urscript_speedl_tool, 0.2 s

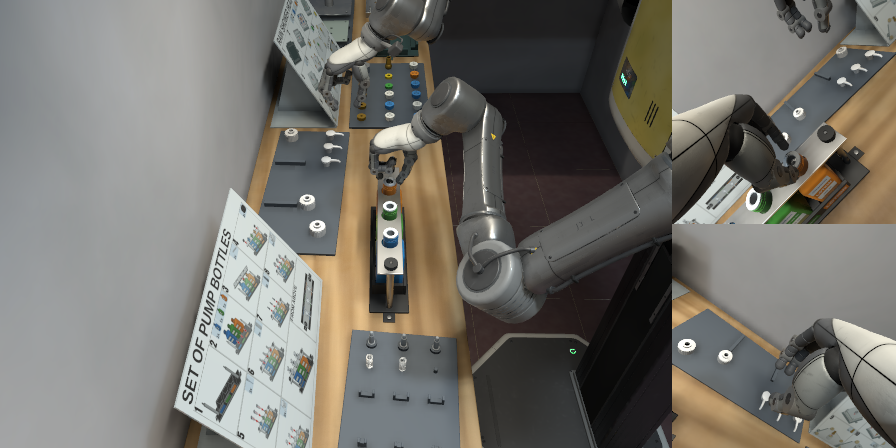R -4 678 1072, 0 100 -1, -100 0 4, 33, tips 15 26 134, 26 75 135, 7 75 135, -11 44 71. L 84 744 893, -4 100 1, 95 4 -30, 14, tips 15 -29 135, 17 -72 136, 7 -47 79, -11 -43 71. Base. Camera 1760, -3 70 71, 100 4 0

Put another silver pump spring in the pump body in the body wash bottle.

speedl(in_tool([0.000, 0.000, 0.000, 0.00, 0.00, 0.00]), a=5) # right
rq_move(173) # right
set_thumb([0.000, 0.000, 0.000]) # right
set_index([0.000, 0.000, 0.000]) # right
set_middle([0.000, 0.000, 0.000]) # right
set_ring([0.000, 0.000, 0.000]) # right
speedl(in_tool([-0.032, 0.010, -0.035, 0.00, 0.00, 0.00]), a=5) # left
rq_move(219) # left
set_thumb([0.000, 0.000, 0.000]) # left
set_index([0.001, -0.006, 0.000]) # left
set_middle([0.000, 0.000, 0.000]) # left
set_ring([0.000, 0.000, 0.000]) # left
set_base([0.000, 0.000, 0.00])
